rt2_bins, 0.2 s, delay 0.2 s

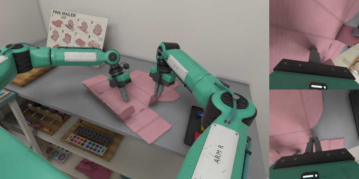R 713 -7 912, -13 4 -99, -29 -96 0, 8. L 645 125 866, -16 -50 -85, -9 -85 52, 0. Base. Camera 99 -220 1423, 69 38 -61, 51 -86 4

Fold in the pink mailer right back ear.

0 121 131 133 128 124 127 244 128 128 128 128 128 128 255 128 128 128
